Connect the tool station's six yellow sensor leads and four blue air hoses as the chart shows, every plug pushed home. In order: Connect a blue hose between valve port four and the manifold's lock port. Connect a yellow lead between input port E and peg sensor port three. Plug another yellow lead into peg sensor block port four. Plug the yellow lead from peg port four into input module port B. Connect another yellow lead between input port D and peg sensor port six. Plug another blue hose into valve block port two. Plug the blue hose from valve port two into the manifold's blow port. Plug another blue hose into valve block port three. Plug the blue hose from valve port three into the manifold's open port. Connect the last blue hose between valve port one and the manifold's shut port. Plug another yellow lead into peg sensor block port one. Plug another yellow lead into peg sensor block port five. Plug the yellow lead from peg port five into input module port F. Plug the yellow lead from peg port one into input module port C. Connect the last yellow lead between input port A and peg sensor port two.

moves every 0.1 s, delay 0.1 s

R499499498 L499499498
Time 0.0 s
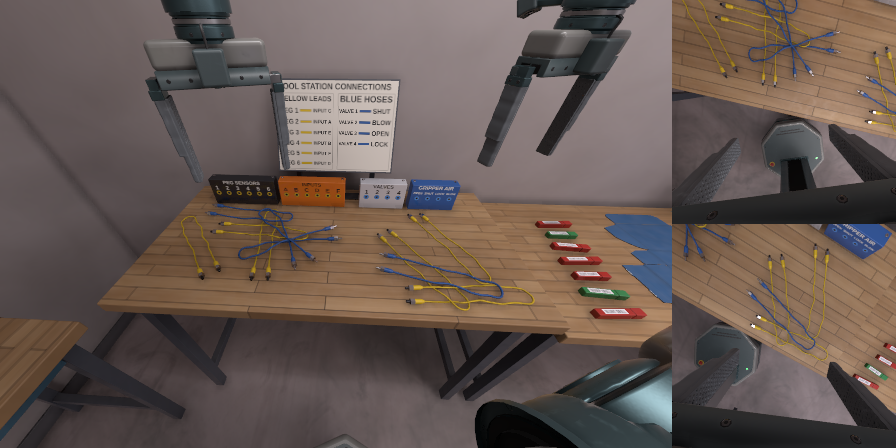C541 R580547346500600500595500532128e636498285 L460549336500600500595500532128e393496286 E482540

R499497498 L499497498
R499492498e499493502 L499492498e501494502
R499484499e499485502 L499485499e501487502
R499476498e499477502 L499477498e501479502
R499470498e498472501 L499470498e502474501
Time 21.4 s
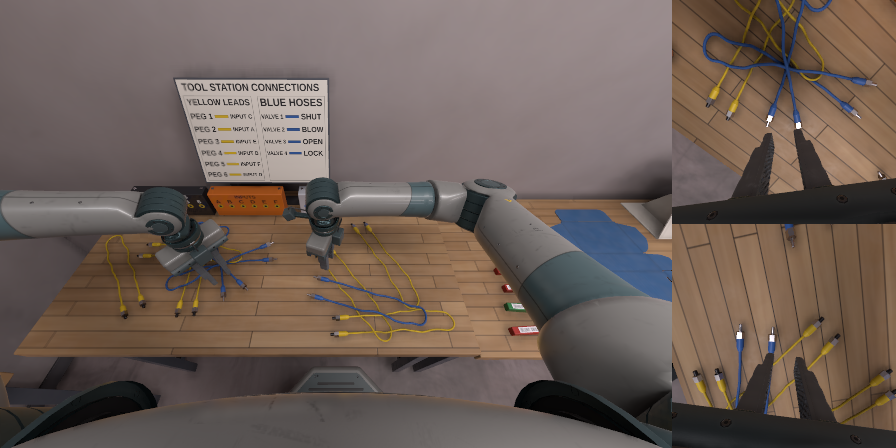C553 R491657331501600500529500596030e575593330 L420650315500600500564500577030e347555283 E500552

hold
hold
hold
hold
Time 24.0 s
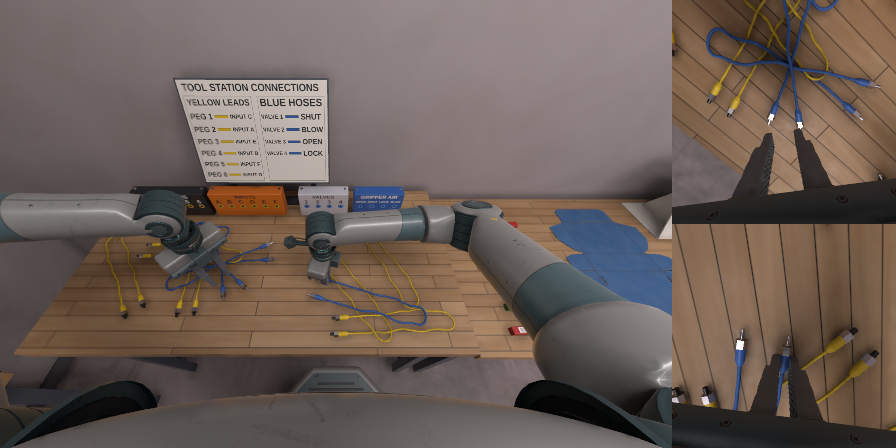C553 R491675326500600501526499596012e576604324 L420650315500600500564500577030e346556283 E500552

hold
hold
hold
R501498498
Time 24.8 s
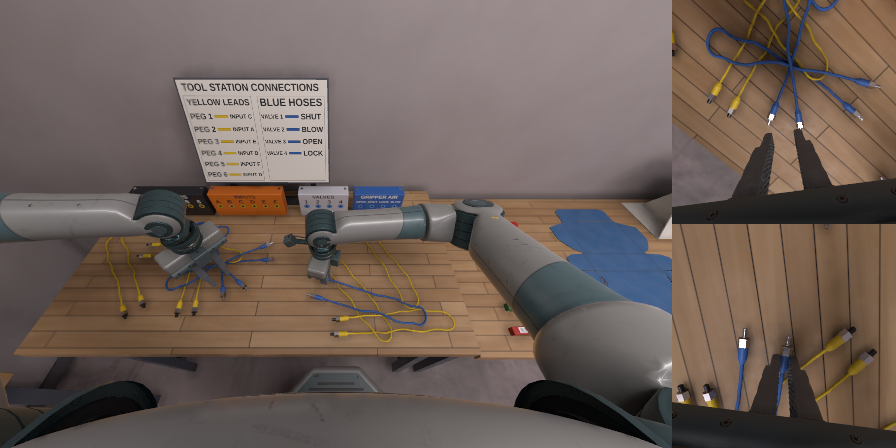C553 R491670325500600500526500596012e576600326 L420650315500600500564500577030e346556283 E500552

R510446506500507500500 L514500498500533500500
R514465507499510500500 L519501498500546500500e514498522
R517483509499512500500 L522502498501555500500e516495525
R517492510500513500500 L524502499501559500500
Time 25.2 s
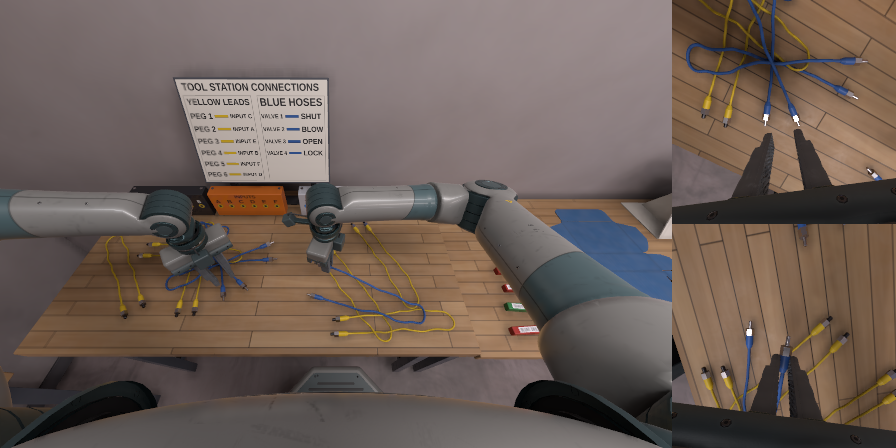C553 R494654327500600500534500594012e580592329 L425650315500600500588500547030e350555289 E500552

R517495511500513500500 L524502498500560500500
R517496510500513500500 L524501498500560500500
R517497510500513500500 L523502497500560500500e522495527
R517498510500513499500 L524502497500560500500e523491529
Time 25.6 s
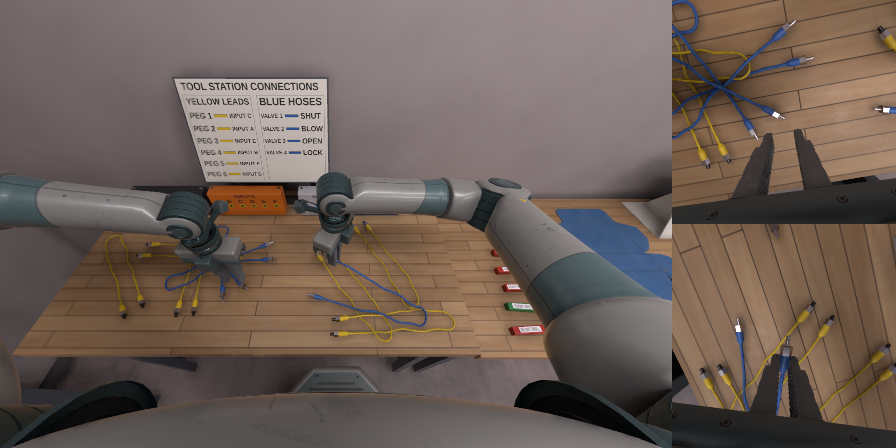C553 R500652331500600500548500588012e585591328 L432651314500600500598500479030e356553298 E500552

R517498511501513500500 L524502498500560500500
R517498511500513500500 L524502498500560500500
R517497511500513500500 L524501498500561500500
R517497510500513500500 L524501498500561500500e527491526
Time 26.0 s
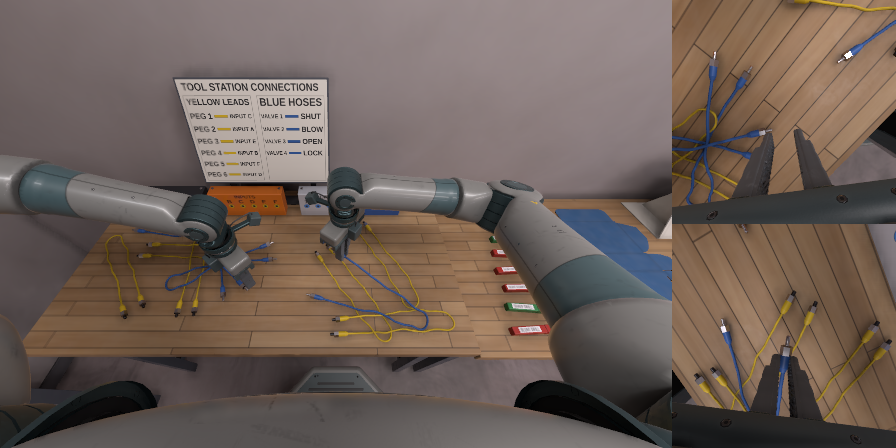C553 R505652335500600500561500579012e590592327 L440652314500600500561500421030e364551307 E500552

R517497510501513500500 L524502497500561500500e528490526
R517498510501513500500 L524502497500560500500e531488526
R517498510500513500500 L524502498500560500500e528493523
R517498510500514500500 L524502498500560500500e523502519
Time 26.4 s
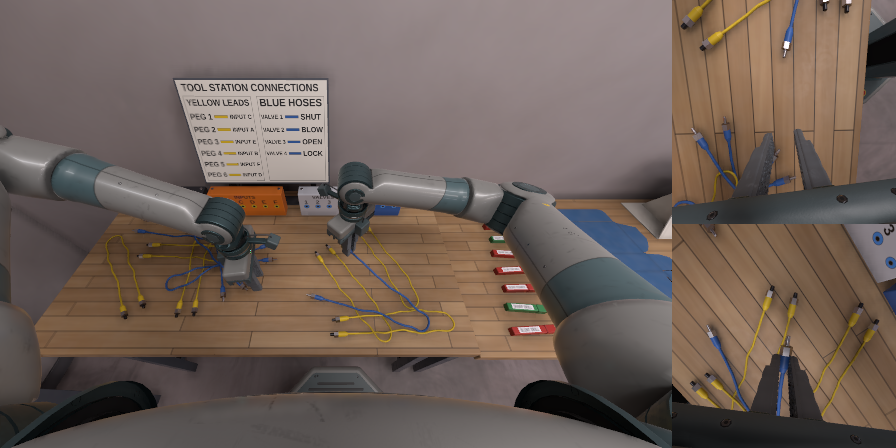C553 R510651339500600500572500569012e594591325 L448653314500600500495500400030e373548316 E500552

R517497511500513500500 L523502498500560500500e524501518
R517497511500513500500 L523502498500560500500
R517497510500513500500 L524502498500560499500
R517497510500513500500 L524502498500560499500e529495517
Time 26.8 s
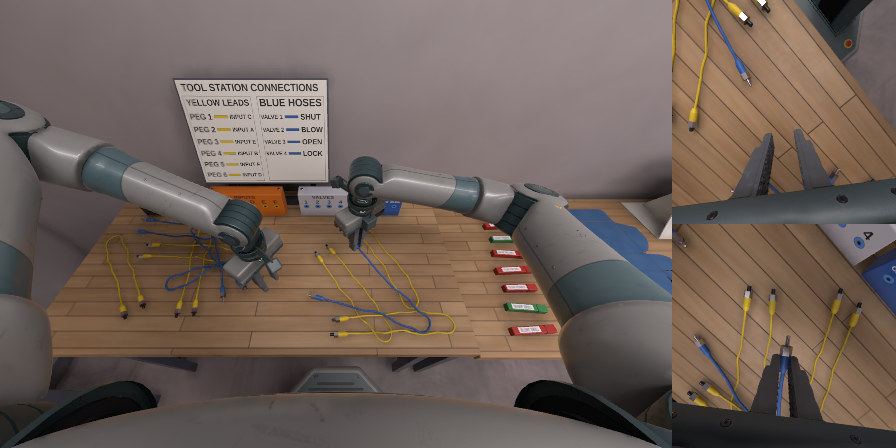C553 R516651343500600500582500557012e599591323 L455654313499600500432500427030e383547322 E500552

R517497510500513500500 L524502497500561500500e525502515
R516497510500513500500 L523502497500561500500e528500515
R516497510500513500500 L523502497500560500500e532493516
R516497511500513499500 L523502498500560500500e534488516
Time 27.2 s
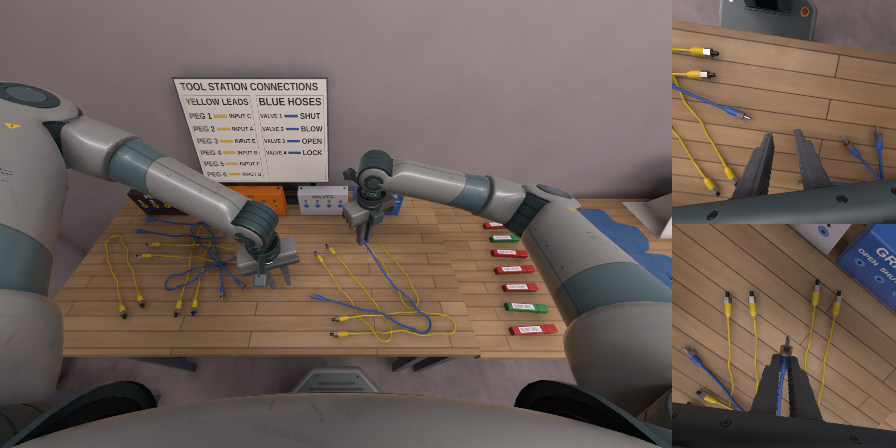C553 R521650346500600500590500544012e603590322 L463655313499600500401499488030e392546327 E500552

R517498510500514499500 L524502498500560500500e528498513
R516498510501513500500 L524502498500560500500e526502511
R516497510501513500500 L523502498500560499500e528497510
R516497510500513500500 L523502498500561499500e532488511
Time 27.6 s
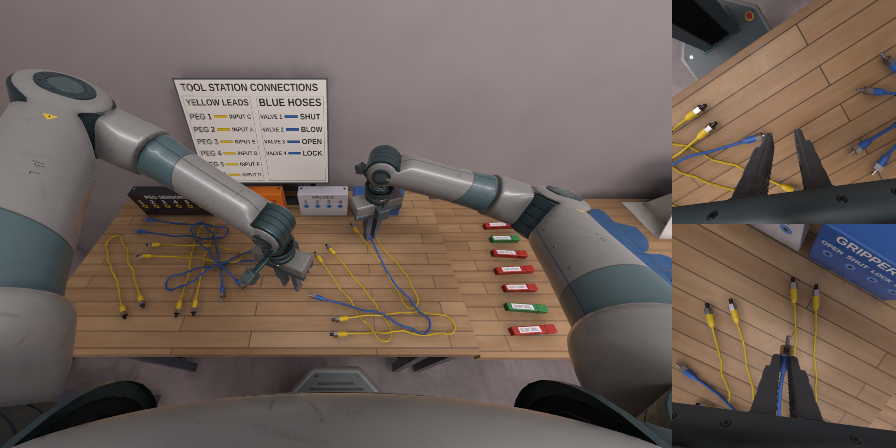C553 R526649350500600500596500529012e606590320 L471656312499600500416499555030e402545332 E500552

R516497510500513500500 L523502498500560500500e537485511
R516498510500513500500 L522502498500558500500
R514498508500511500500 L519501497500550500500
R511498506500509500500 L514500498500539500500
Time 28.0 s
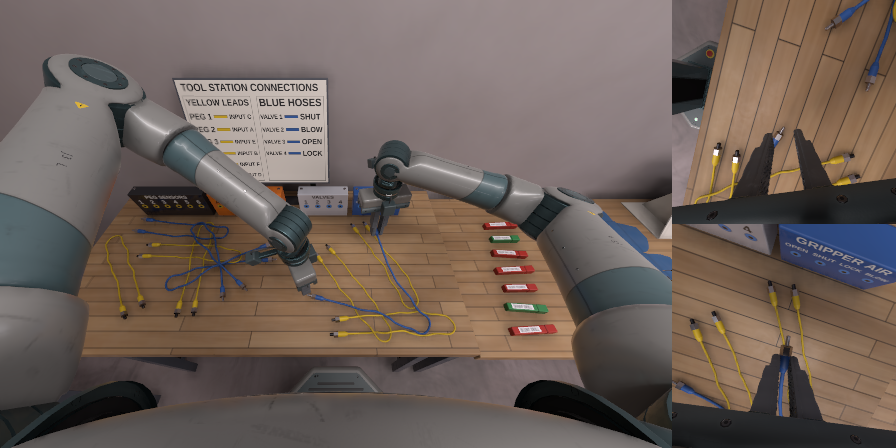C553 R532649354500600500599500515012e609589319 L478657312500600500471500596030e415540335 E500552

R506498503 L508500498500524500500
hold
L501500499
hold
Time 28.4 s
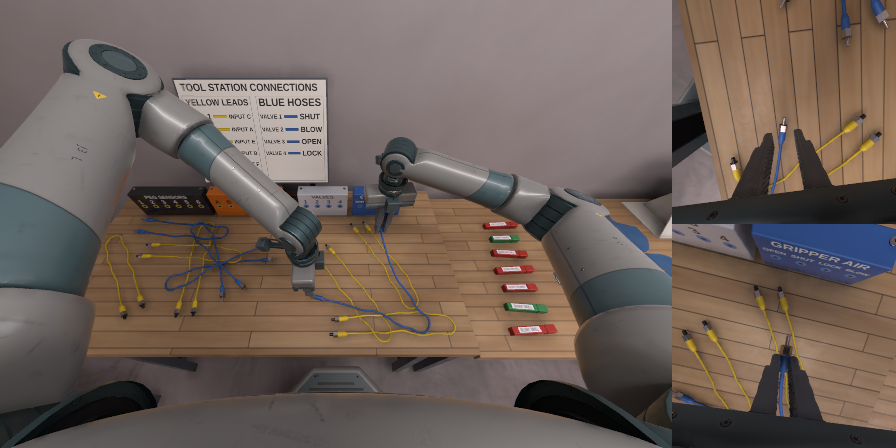C553 R534649355500600500600500509012e610589318 L481657312500600500498500600030e418538336 E500552

hold
hold
hold
R499499499
R498499499 L498499499
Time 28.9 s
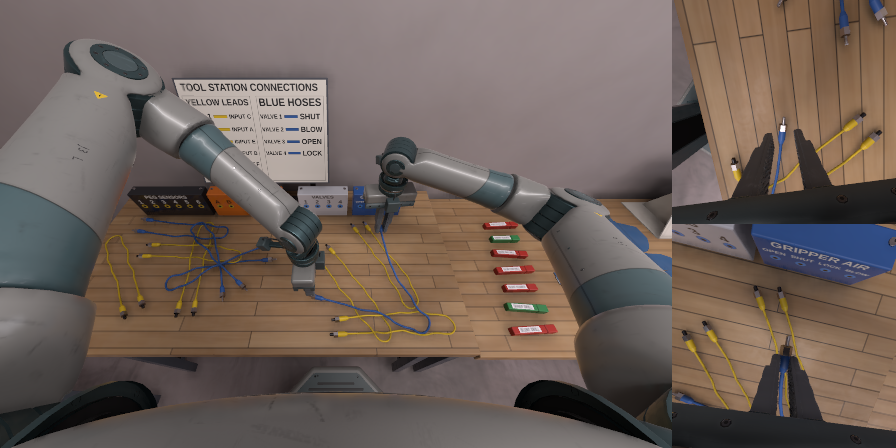C553 R534649355500600500600500509012e610589318 L481657312500600500498500600030e419538336 E500552

hold
hold
hold
hold
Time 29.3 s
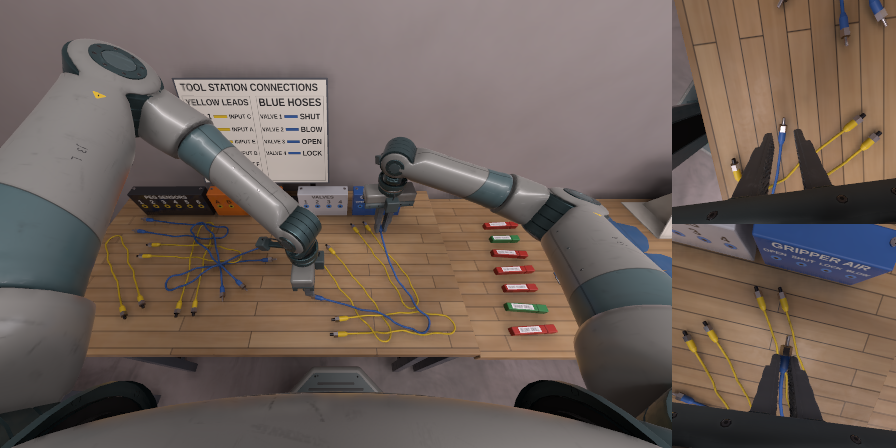C553 R534649355500600500600500509012e610589318 L481657312500600500498500600030e418538336 E500552

L507511497500509500500
L514524495500517500500
L518536494500521500500
L516540495500518500500
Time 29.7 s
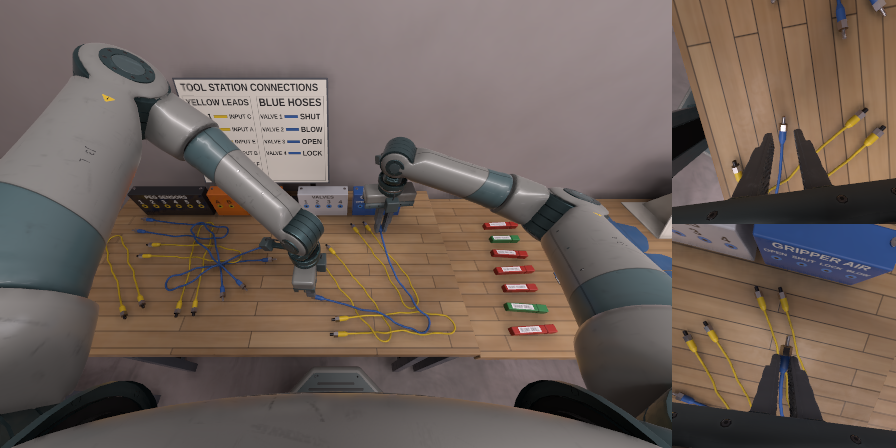C553 R534649355500600500600500509012e610589319 L484662311500600500509500600030e424543337 E500552

L511538496500512500500
L505532497
L501520498
L499510498500501499500
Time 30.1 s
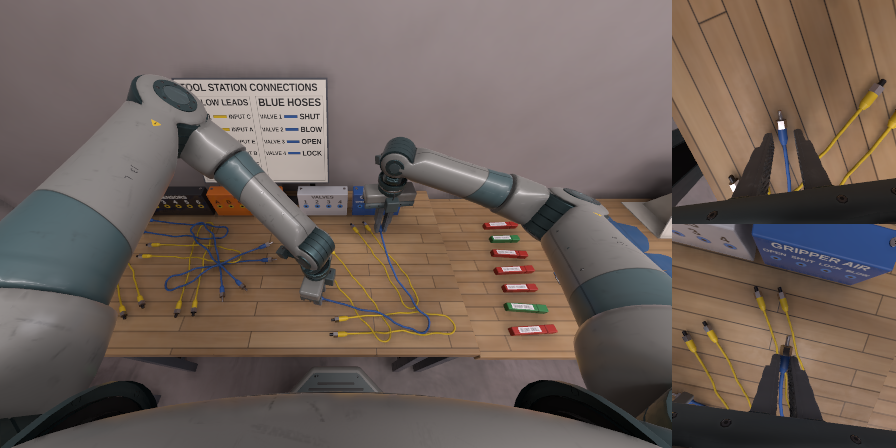C553 R533649355500600500600500509012e609589318 L487674310499600500523500597030e430552338 E500552

hold
hold
hold
R499499499 L500499499500500500470
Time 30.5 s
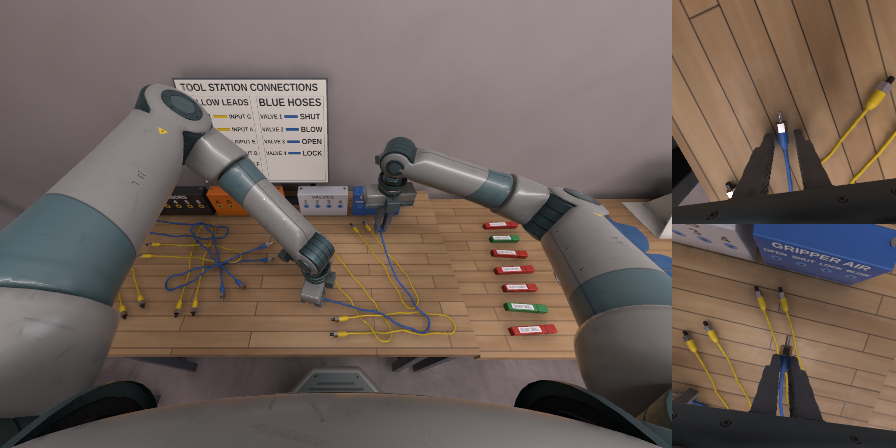C553 R534649355500600500600500509012e610589318 L487676310500600500524500597030e429553338 E500552

hold
hold
hold
L499497499
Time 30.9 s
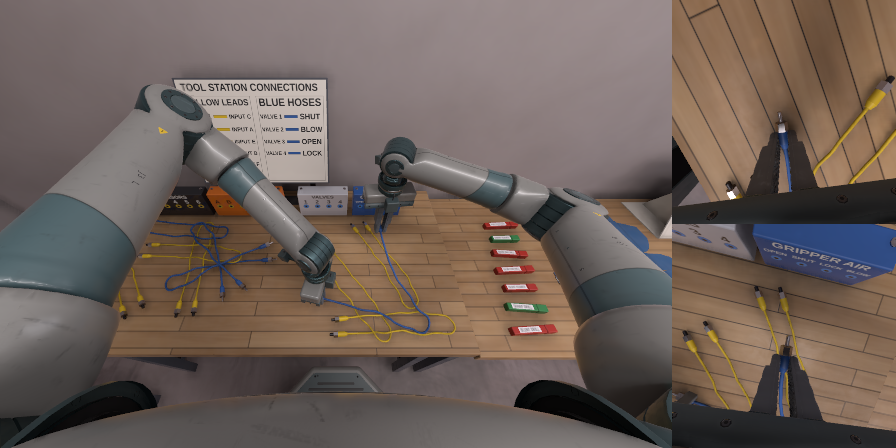C553 R533649355500600500600500509012e609589318 L487676310500600500524500597012e429553338 E500552

L499484499
L499468499500498500500
R500496499 L500447501500490500500
R501493499 L500435503500480500500
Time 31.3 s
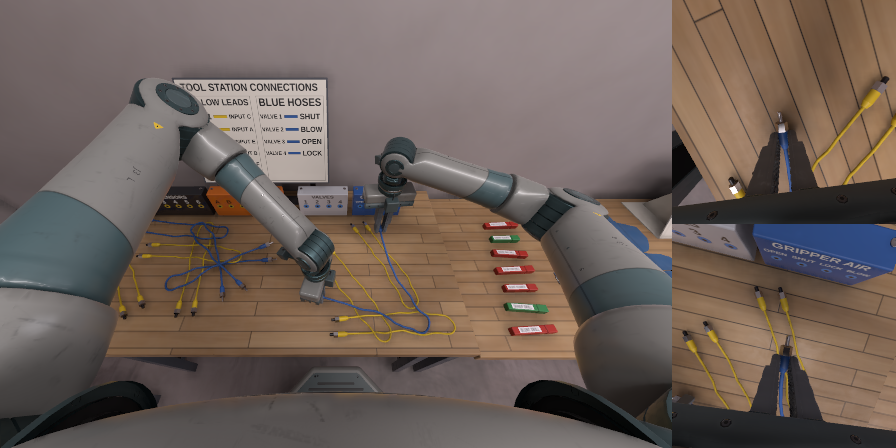C553 R533649355500600500600500509012e609589318 L487670310500600500522500598012e428546338 E500552

R502488500500501500500 L500437507500467500500
R503485501 L499449509500456500500
R503483502500502500500 L499463511500449500500
R503483502 L499473512500446500500
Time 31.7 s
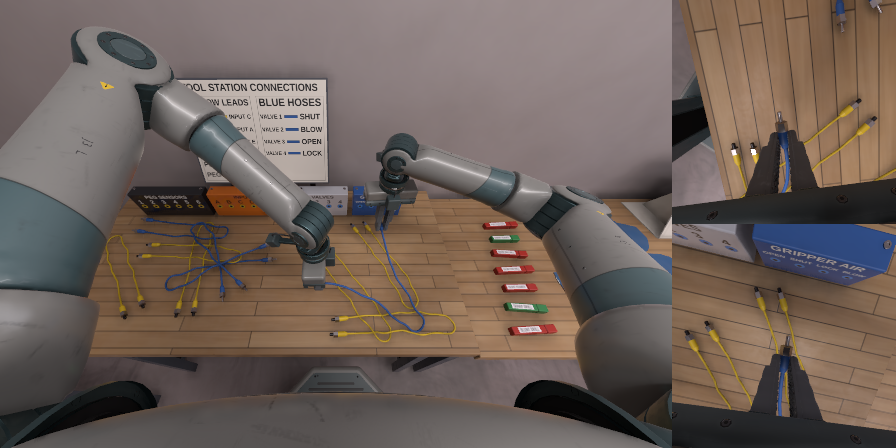C553 R534645356500600500600500508012e610587319 L487650313500600500483500599012e421533335 E500552

R503483501 L500478512500446500500
R503483501500501499500 L500479512500445500500
R504483501500502499500 L500479512500445501500e491492496
R503482501e501489503 L499479512500445501500e491490496
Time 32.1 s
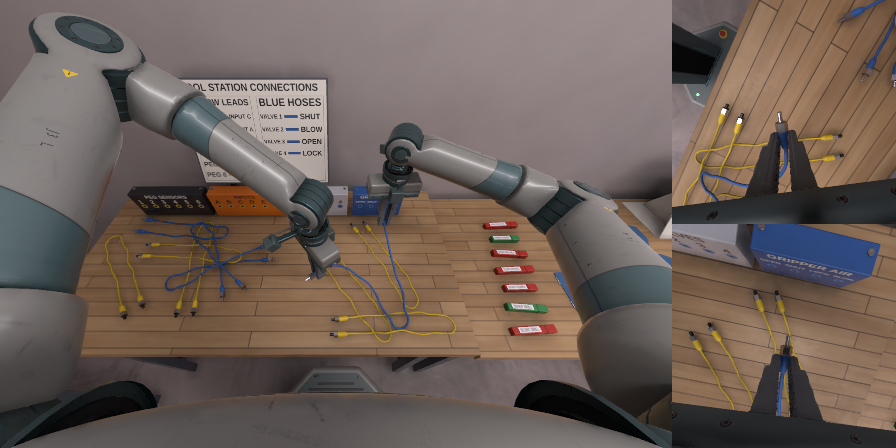C553 R535640357500600500600500506012e611585320 L487643317500600500428500569012e417531334 E500552

R503482501e503485503 L499480512500445500500e492489495
R503482501500501500500e503482504 L500480512501445500500
R504484501e505482503 L500481512501446500500
R504485502500502500500e504482503 L500482513501446500500
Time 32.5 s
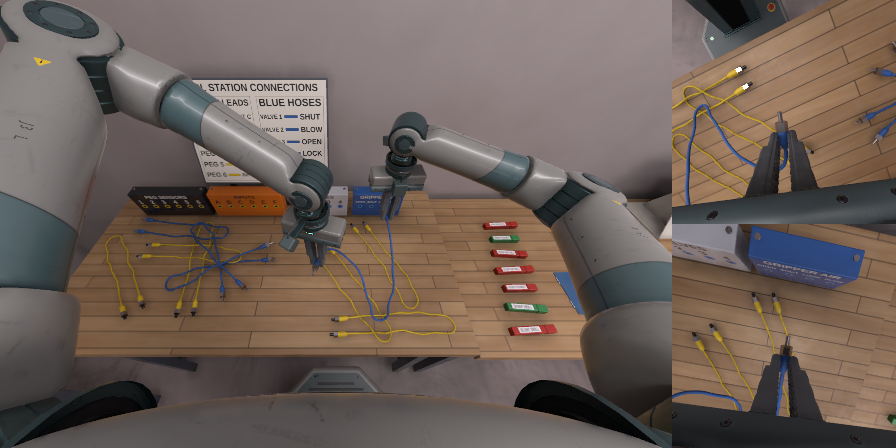C553 R537634357500600500600500505012e612579321 L487636322500600500401500513012e414526332 E500552

R504487502e503487502 L500484515500445500500
R504489502e503491501 L500487517500445500500
R505492502 L499491519500445500500
R506494503500501500500 L500493521500445500500
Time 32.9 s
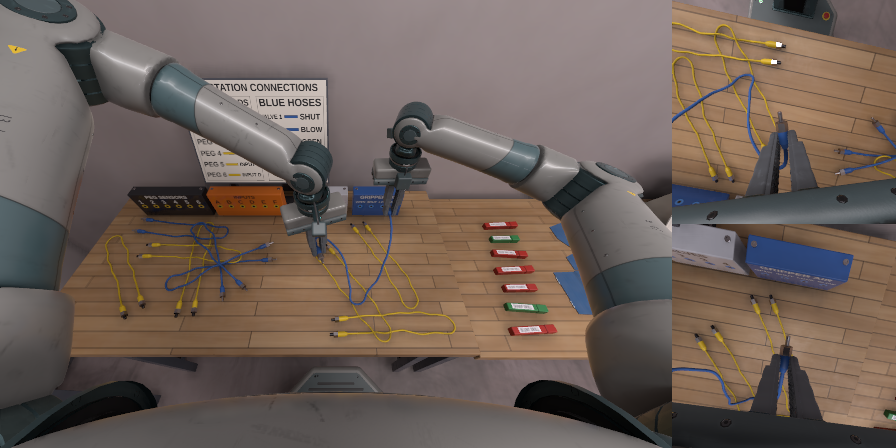C553 R538630358500600500600500503012e613575321 L488631327500600500413500451012e413524331 E500552

R506496503 L500495521501445500500
R506496503 L500495522501445500500e501498500
R506496503 L500496522501445500500e504497500
R506496503 L500496523500445500500e504496500
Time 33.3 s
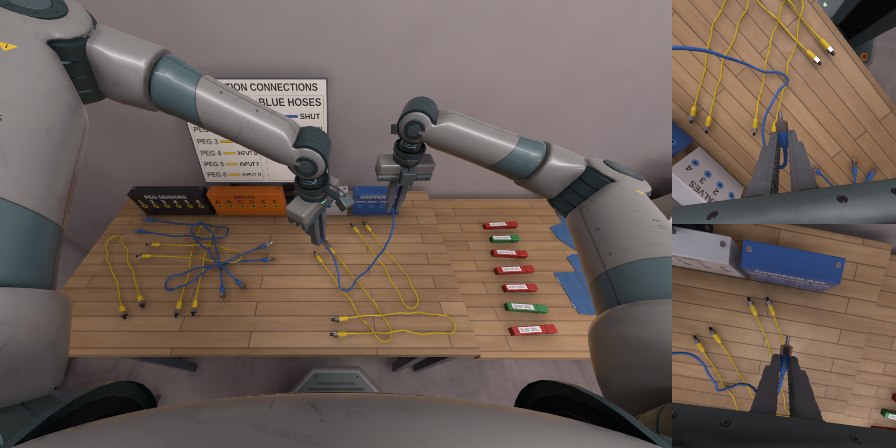C553 R540629360500600500600500502012e615574320 L488630335500600500459500409012e412523331 E500552

R506497503500501500500 L500497522500445500500e504497500
R506497503 L499497523500445500500e505497500
R506497503 L499496522501445500500
R507496503 L500496523501445500500
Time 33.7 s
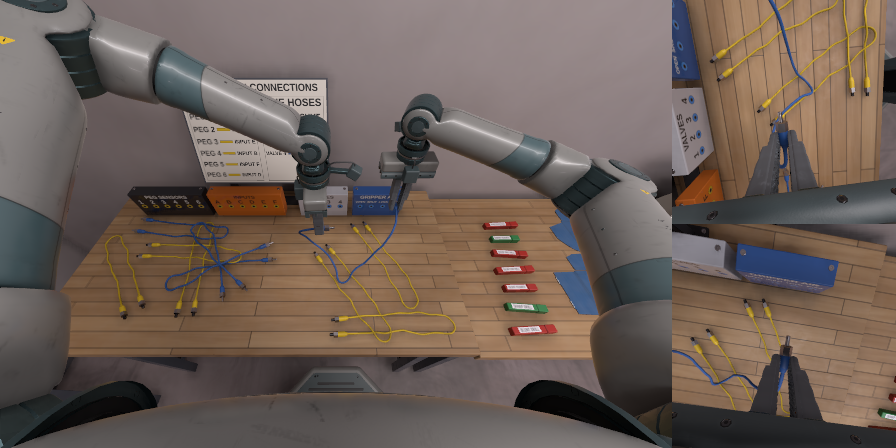C553 R543628361500600500600500502012e616574320 L488629343500600500522500402012e413521331 E500552

R507496503 L500496522501445500500e507497501
R507496503500501500500 L500496523500445500500e508497501
R506497504 L500496523500446500500e509496501
R506500504 L500499523500446500500e511498502
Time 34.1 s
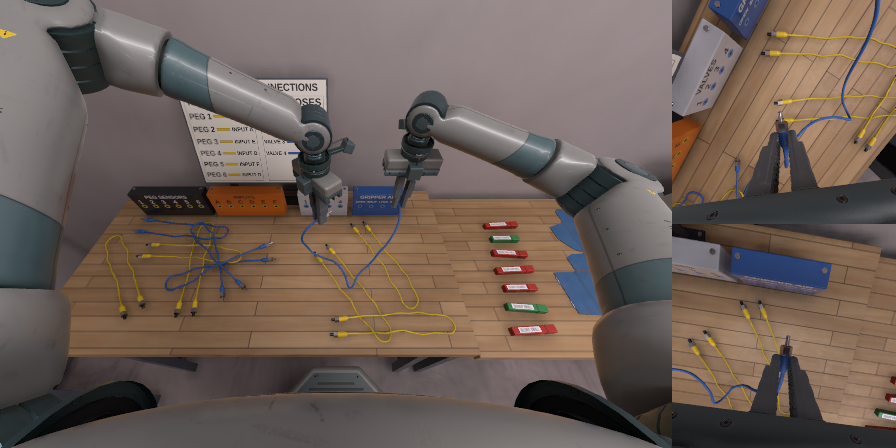C553 R545627363500600500600500501012e617573319 L488628351500600500576500435012e416519331 E500552

R504512508 L501512526501448500500e515506505
R501528513501501500500 L503528530501452500500e521520510
R496548519 L507547531501466500500e524536514
R493562524 L508560530501480500500e522553516
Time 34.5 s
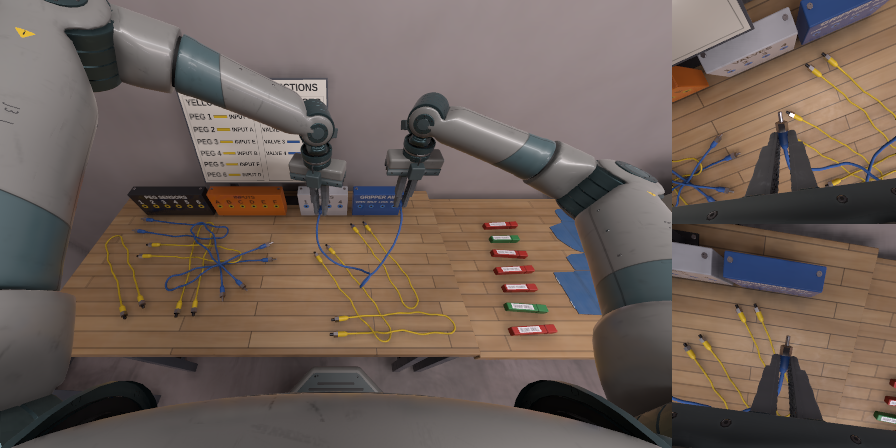C553 R546633366500600500600500500012e616577319 L489633360500600500599500488012e422524334 E500552

R492566524 L507557523e513556513
R493563522 L505547516502497500500e509548509
R494553517e480530500 L503528509
R497542513 L502515503
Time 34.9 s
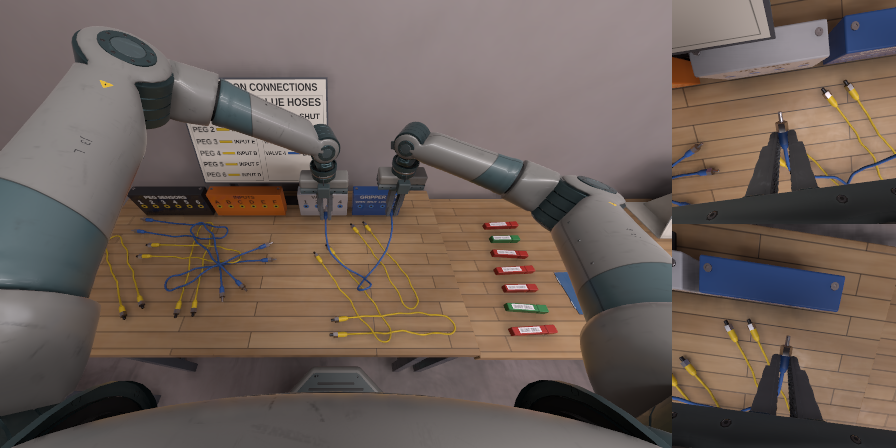C553 R544654374500600499600500500012e609586319 L491651368499600500600501501012e426539336 E500552

R498526508502500500500
hold
hold
hold
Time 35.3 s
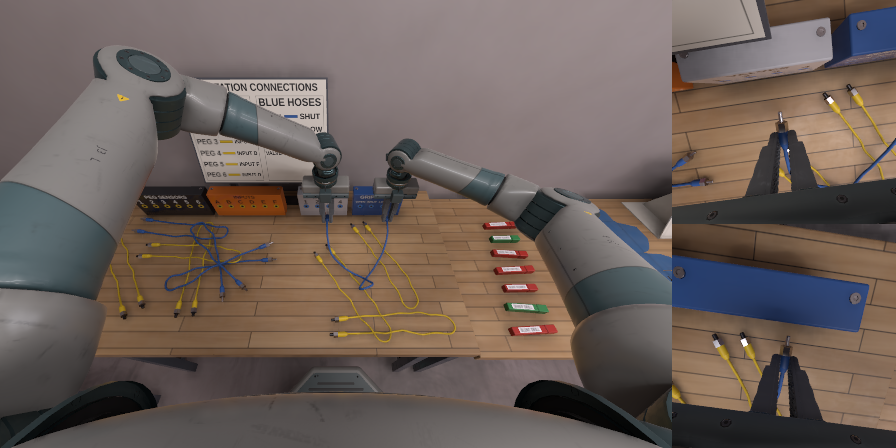C553 R544663377500600501600500500012e607590319 L491653369499600501600501500012e426541337 E500552

L499499499
hold
R498499501
R495500505
R494500510501499499500
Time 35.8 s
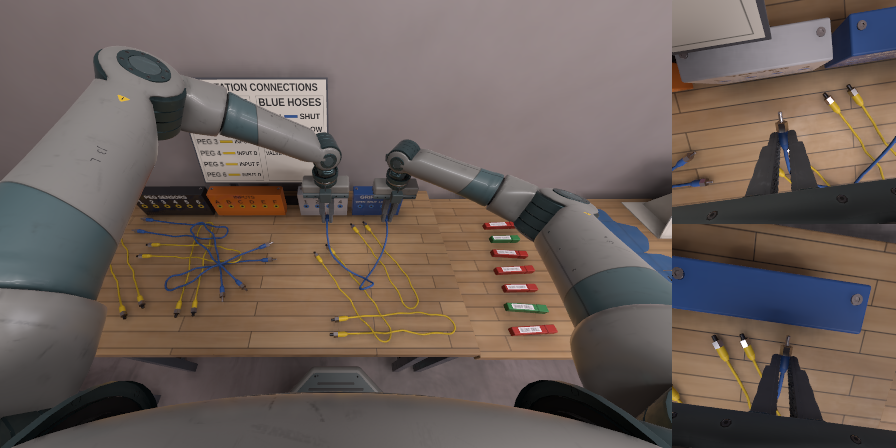C553 R543664378500600501600500500012e606591320 L491654369499600501600501500012e426541337 E500552

R495499512
R498499513
R499498513
R499498510
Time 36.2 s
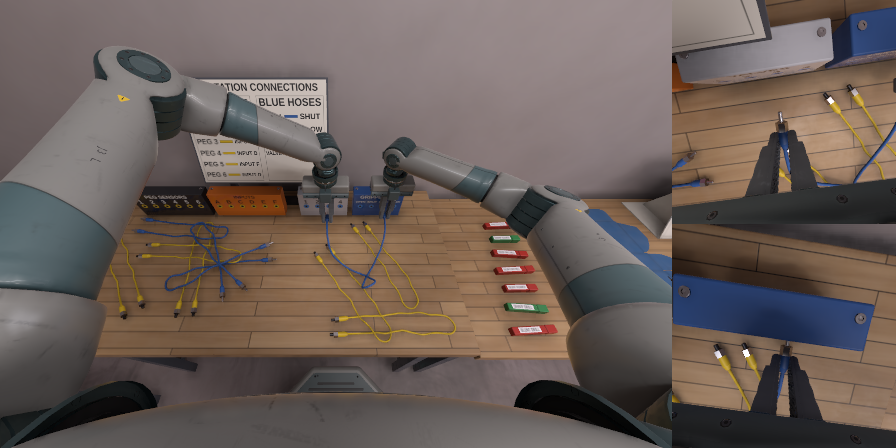C553 R542664382500600501600500501012e603590321 L491654369499600501600501500012e426541337 E500552

hold
hold
R500498505
hold
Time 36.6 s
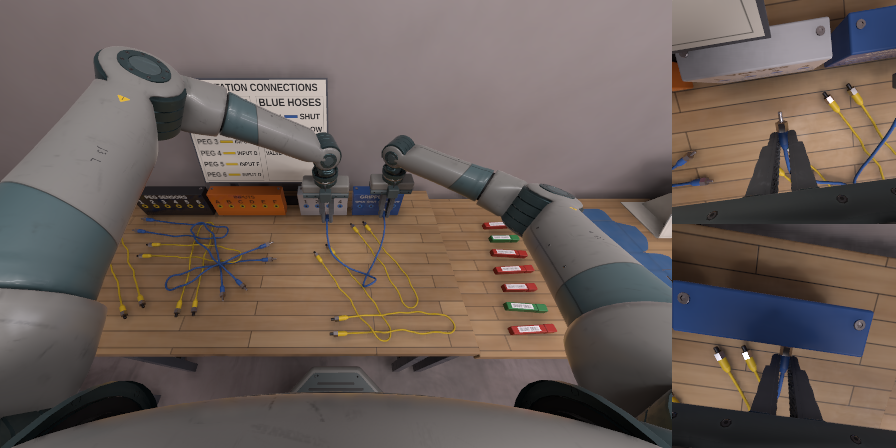C553 R542664383501600500600499501012e601590323 L491653369499600501600501500012e426541338 E500552

hold
R500499508
R499499512501500501500
R499499517
R499499521
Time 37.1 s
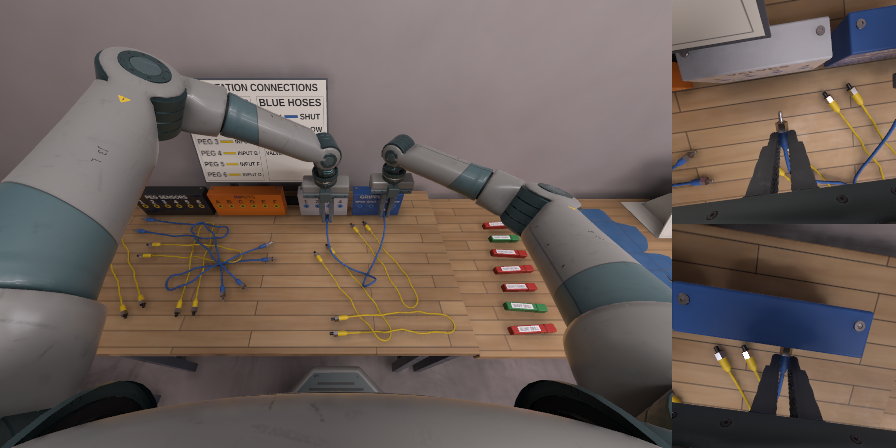C553 R542664384500600497600500501012e600590325 L491653370499600502600501500012e426541339 E500552

R500500522504501500500
R500500521
R500499514
R500499509
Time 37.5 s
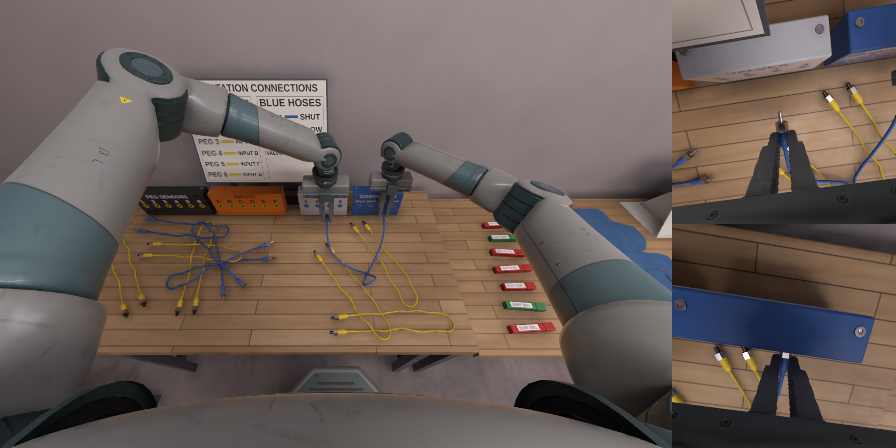C553 R542664386500600495600500500012e598590326 L491653371499600502600501500012e427542339 E500552

R500499508
R500498508
hold
hold
